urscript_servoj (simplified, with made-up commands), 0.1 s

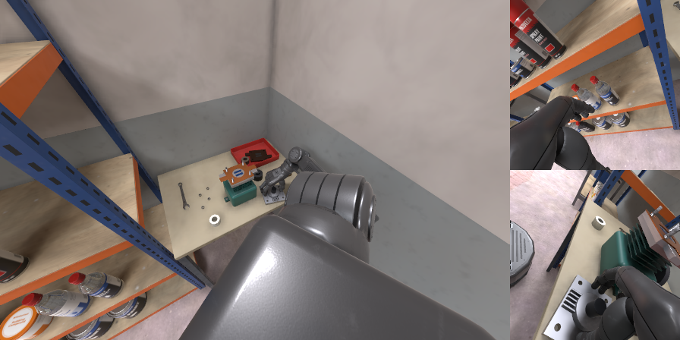R joints -24 35 40 83 79 -82 -85, 212 -528 34, 0 0 -100, 70 71 0, 70, tips 15 4 125, 24 89 125, 6 89 125, -10 40 66, -21 39 60. L joints -11 6 -3 136 5 -87 3, 329 198 143, 0 0 -100, -100 8 0, 96, tips 15 12 123, 21 -106 124, 4 -106 125, -13 -107 122, -28 -104 102. Torso joints 385. Base. Head -58 47. Camera 30 -70 716, 36 -57 -74, -85 -53 0
right: servoj([-0.4274, 0.6183, 0.7005, 1.4572, 1.3781, -1.4348, -1.4909])
right: rq_move(69)
right: set_thumb([0.015, 0.004, 0.125])
right: set_index([0.024, 0.089, 0.125])
right: set_middle([0.006, 0.089, 0.125])
right: set_ring([-0.010, 0.040, 0.066])
right: set_little([-0.021, 0.039, 0.060])
left: servoj([-0.1876, 0.1127, -0.0554, 2.3699, 0.0864, -1.5241, 0.0529])
left: rq_move(0)
left: set_thumb([0.015, 0.012, 0.123])
left: set_index([0.021, -0.106, 0.124])
left: set_middle([0.004, -0.106, 0.125])
left: set_ring([-0.013, -0.107, 0.122])
left: set_little([-0.028, -0.104, 0.102])
set_torso([0.385])
set_base([0.000, 0.000, 0.0000])
set_head([-1.0133, 0.8265])

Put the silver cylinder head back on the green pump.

right: servoj([-0.4252, 0.6146, 0.6963, 1.4498, 1.3751, -1.4289, -1.4985])
right: rq_move(68)
right: set_middle([0.006, 0.090, 0.125])
right: set_ring([-0.010, 0.040, 0.067])
set_base([0.000, 0.000, 0.0003])
set_head([-1.0117, 0.8264])
